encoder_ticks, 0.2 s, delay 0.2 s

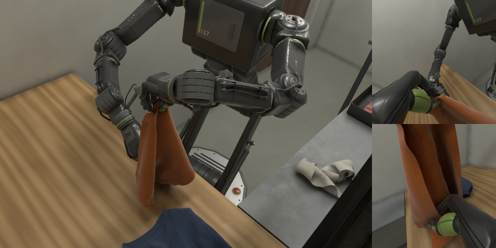R joints 55 18 -62 74 98 -50 9, 494 90 145, -49 59 -64, 77 64 0, 0, tips 15 41 125, 22 50 126, 5 49 126, -12 47 122, -28 49 109. L joints 86 24 -59 58 121 -97 -67, 523 85 352, -9 -23 -97, 33 91 -24, 0, tips 15 -39 125, 22 -50 126, 7 -50 126, -13 -47 122, -28 -49 109. Torso joints 445. Base. Camera 1126 504 964, -65 -36 -67, -57 81 11
2674,2251,1339,2885,3161,1475,2153,0,15,41,125,22,50,126,5,49,126,-12,47,122,-28,49,109,3028,2326,1372,2710,3428,940,1285,0,15,-39,125,22,-50,126,7,-50,126,-13,-47,122,-28,-49,109,445,0,0,2048

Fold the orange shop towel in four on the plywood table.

2674,2261,1337,2901,3152,1481,2166,0,20,78,105,19,30,116,5,37,120,-12,47,122,-28,49,109,3029,2328,1371,2717,3424,945,1292,0,20,-76,106,19,-30,116,5,-39,120,-13,-47,122,-28,-49,109,445,0,0,2048
